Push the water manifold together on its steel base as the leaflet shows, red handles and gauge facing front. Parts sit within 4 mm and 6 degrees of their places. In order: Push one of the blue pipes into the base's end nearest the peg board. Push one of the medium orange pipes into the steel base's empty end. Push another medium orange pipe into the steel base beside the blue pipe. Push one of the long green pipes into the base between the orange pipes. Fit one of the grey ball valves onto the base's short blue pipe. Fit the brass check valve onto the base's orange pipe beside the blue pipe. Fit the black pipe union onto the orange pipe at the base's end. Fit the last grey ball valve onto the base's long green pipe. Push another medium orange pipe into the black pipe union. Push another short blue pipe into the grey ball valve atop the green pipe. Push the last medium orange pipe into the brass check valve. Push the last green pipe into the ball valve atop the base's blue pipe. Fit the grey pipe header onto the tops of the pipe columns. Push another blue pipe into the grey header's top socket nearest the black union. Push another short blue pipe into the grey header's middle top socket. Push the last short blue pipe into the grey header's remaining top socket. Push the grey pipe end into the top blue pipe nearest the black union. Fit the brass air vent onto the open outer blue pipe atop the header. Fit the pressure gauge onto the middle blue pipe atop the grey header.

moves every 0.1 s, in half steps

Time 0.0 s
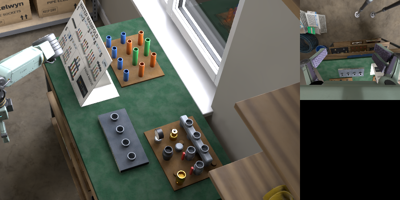C552 R396844476500600500470500595120e427820552

hold
R500494500
R500480500e500482500
R500464500e500464500
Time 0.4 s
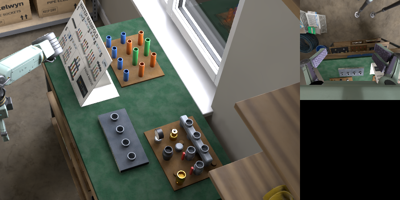C552 R396841476500600500470500595120e427818552

R498456500e500456500
R500458500e500458500
R500462500e500460500
R500476500e502472502
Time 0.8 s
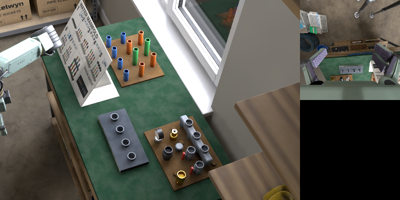C552 R396832476500600500470500595120e427809552

hold
hold
hold
hold
R500500500
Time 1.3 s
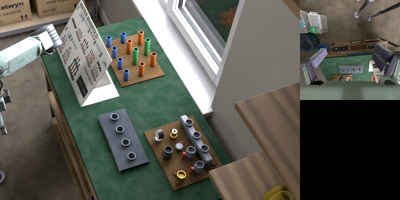C552 R396832476500600500470500595120e427808552

B502498500
B507494502
B515487504
B523480506
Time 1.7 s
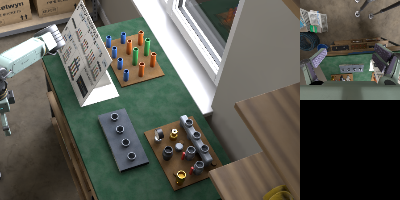C552 R401832474500600500469500595120e430808552

B530473508
B536468510
B540465511
B543463511
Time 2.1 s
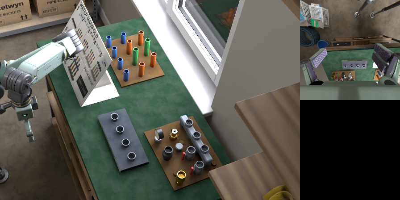C552 R422832469500600500466500594120e448808548

B546461512
B545461512
B544461512
B541464511
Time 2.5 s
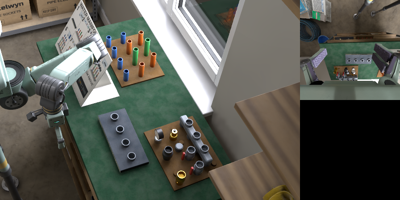C552 R448832464500600500463500593120e470808543

B536469509
B530474508
B524479506
B516486504
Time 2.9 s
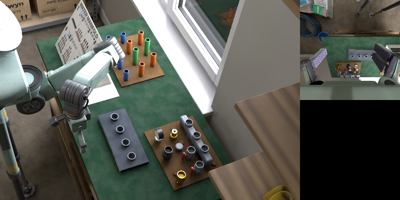C552 R464832461500600500461500592120e486808540

B508493502
hold
hold
hold
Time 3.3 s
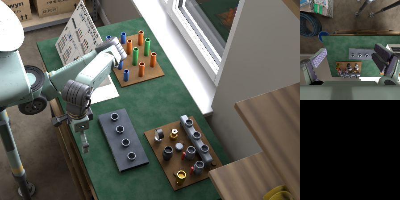C552 R465832461500600500460500592120e489808540

hold
hold
hold
R519500518500496502460
R539502541497492505460
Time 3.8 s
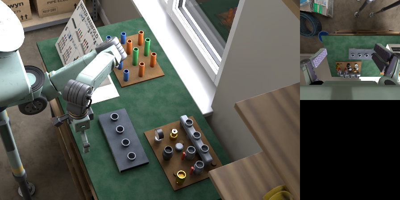C552 R467832462500600500459500591119e489809542

R555512560496490507460e480524580
R565522573496488507460e456512603
R569528580496486507460e453518601
R569530582496486507460e451522590
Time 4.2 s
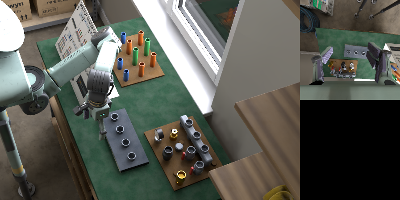C552 R480836477494600496452500587090e482814561

R567532583497484505460e444516584
R560530586497482504465e431500578
R550530592500478500500e432504572
R543530599503476496500e436514564
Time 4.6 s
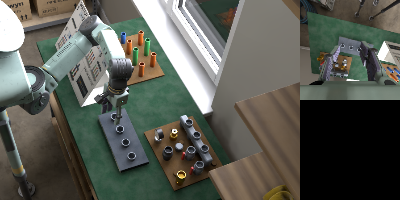C552 R493843495491599493440500580053e469816578

R532528603506474493500e420500561
R523528605508472491500e413494556
R519528604510472492500
R522530602507472493500e434518542
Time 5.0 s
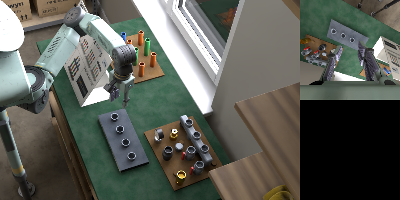C552 R499849518497600496425500566046e452818590

R526532601505474497500e428498532
R528530600504474499500e436494524
R534528601502474498500e451508521
R537526597500476500500
